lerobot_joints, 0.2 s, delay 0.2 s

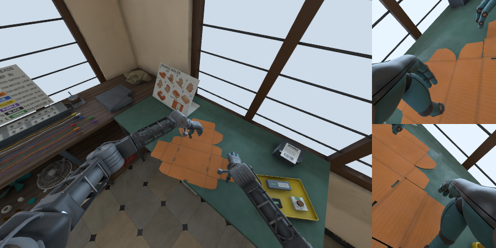R joints 41 25 -61 93 20 -68 50, 574 -58 25, 0 0 -100, 99 16 0, 96, tips 15 -29 113, 21 123 113, 4 123 115, -13 124 110. L joints 50 32 -53 70 64 -54 -14, 673 192 57, 0 0 -100, -79 62 0, 43, tips 15 -18 124, 21 -76 126, 4 -76 125, -12 -77 122. Torso joints 385. Base. Camera 229 35 725, 58 29 -76, 45 -89 0
{"right_j1.pos": 40.9, "right_j2.pos": 25.5, "right_j3.pos": -61.1, "right_j4.pos": 93.0, "right_j5.pos": 19.9, "right_j6.pos": -68.3, "right_j7.pos": 49.8, "right_grip.pos": 100, "right_thumb_x.pos": 15.0, "right_thumb_y.pos": -29.5, "right_thumb_z.pos": 112.9, "right_index_x.pos": 20.9, "right_index_y.pos": 122.6, "right_index_z.pos": 113.3, "right_middle_x.pos": 3.9, "right_middle_y.pos": 122.9, "right_middle_z.pos": 114.5, "right_ring_x.pos": -12.5, "right_ring_y.pos": 124.2, "right_ring_z.pos": 110.0, "left_j1.pos": 50.4, "left_j2.pos": 32.5, "left_j3.pos": -52.7, "left_j4.pos": 69.8, "left_j5.pos": 63.5, "left_j6.pos": -53.6, "left_j7.pos": -14.5, "left_grip.pos": 45, "left_thumb_x.pos": 14.8, "left_thumb_y.pos": -18.0, "left_thumb_z.pos": 124.3, "left_index_x.pos": 20.8, "left_index_y.pos": -75.7, "left_index_z.pos": 125.5, "left_middle_x.pos": 4.3, "left_middle_y.pos": -76.4, "left_middle_z.pos": 125.1, "left_ring_x.pos": -12.2, "left_ring_y.pos": -77.1, "left_ring_z.pos": 121.5, "t1.pos": 384.8, "forward.pos": 0.0, "left.pos": 0.0, "turn_left.pos": 0.0}

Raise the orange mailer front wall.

{"right_j1.pos": 39.6, "right_j2.pos": 24.7, "right_j3.pos": -61.7, "right_j4.pos": 90.5, "right_j5.pos": 18.4, "right_j6.pos": -65.7, "right_j7.pos": 50.0, "right_grip.pos": 100, "right_thumb_x.pos": 15.1, "right_thumb_y.pos": -29.8, "right_thumb_z.pos": 112.8, "right_index_x.pos": 20.9, "right_index_y.pos": 122.8, "right_index_z.pos": 113.4, "right_middle_x.pos": 3.9, "right_middle_y.pos": 123.5, "right_middle_z.pos": 114.8, "right_ring_x.pos": -12.6, "right_ring_y.pos": 124.0, "right_ring_z.pos": 110.1, "left_j1.pos": 50.4, "left_j2.pos": 32.5, "left_j3.pos": -52.6, "left_j4.pos": 69.9, "left_j5.pos": 63.5, "left_j6.pos": -53.7, "left_j7.pos": -14.4, "left_grip.pos": 46, "left_thumb_x.pos": 14.3, "left_thumb_y.pos": -17.2, "left_thumb_z.pos": 124.3, "left_index_x.pos": 20.8, "left_index_y.pos": -76.2, "left_index_z.pos": 125.5, "left_middle_x.pos": 4.3, "left_middle_y.pos": -77.0, "left_middle_z.pos": 125.1, "left_ring_x.pos": -12.3, "left_ring_y.pos": -77.2, "left_ring_z.pos": 121.5, "t1.pos": 384.8, "forward.pos": -0.2, "left.pos": 0.0, "turn_left.pos": 0.0}
